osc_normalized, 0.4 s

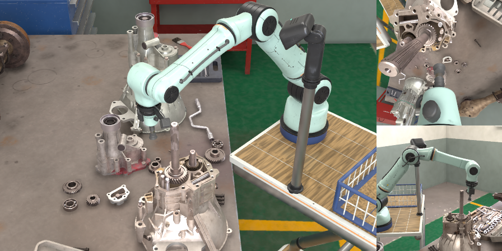R 393 548 1207, -4 -5 -100, 0 100 -5, 40. Camera -576 1376 2190, 57 -57 -60, -71 -70 -1

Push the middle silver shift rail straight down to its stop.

[-0.230, 0.174, -0.393, -0.014, 0.003, -0.001, -1.00]
